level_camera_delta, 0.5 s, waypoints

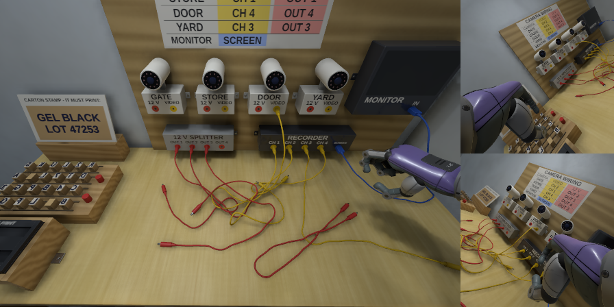R 308 332 279, -21 90 39, -43 -44 79, 13, tips 17 27 107, 17 67 108, 6 44 74, -10 40 66. L -460 292 203, 14 93 35, -35 38 -86, 17, tips 15 -24 124, 16 -69 125, 6 -43 74, -10 -40 66. Base. Head 0 43. Camera 514, 0 68 74, 100 0 0

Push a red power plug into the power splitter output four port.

R517522557503560520501t500500500i500500500m500501499r500500499 L500500500500500500499t500500500i500500500m499500500r500500500 B500500500
